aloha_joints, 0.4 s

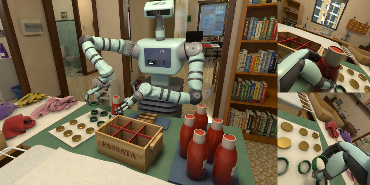R joints 99 62 -112 115 -149 97 -71, 472 -279 119, 1 0 -100, 54 -84 1, 40, tips 13 10 105, 18 63 106, 3 64 106. L joints 39 15 -57 103 2 -66 148, 485 -110 127, 35 -84 -42, -92 -38 0, 58, tips 11 -4 105, 17 -74 106, 2 -76 105. Torso joints 281. Base. Camera 1214 334 534, -86 -37 -36, -38 92 -3
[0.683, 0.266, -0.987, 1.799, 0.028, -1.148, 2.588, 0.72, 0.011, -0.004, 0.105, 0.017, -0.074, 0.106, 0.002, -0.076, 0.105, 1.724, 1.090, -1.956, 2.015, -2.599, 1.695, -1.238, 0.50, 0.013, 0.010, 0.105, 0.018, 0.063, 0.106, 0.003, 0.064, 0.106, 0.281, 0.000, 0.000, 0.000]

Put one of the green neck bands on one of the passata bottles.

[0.673, 0.263, -0.980, 1.800, 0.027, -1.145, 2.575, 0.54, 0.017, -0.046, 0.095, 0.017, -0.047, 0.102, 0.003, -0.058, 0.102, 1.927, 0.939, -1.862, 1.970, -2.408, 1.879, -1.329, 0.32, 0.012, 0.013, 0.104, 0.017, 0.061, 0.105, 0.004, 0.062, 0.105, 0.282, 0.000, 0.000, 0.000]
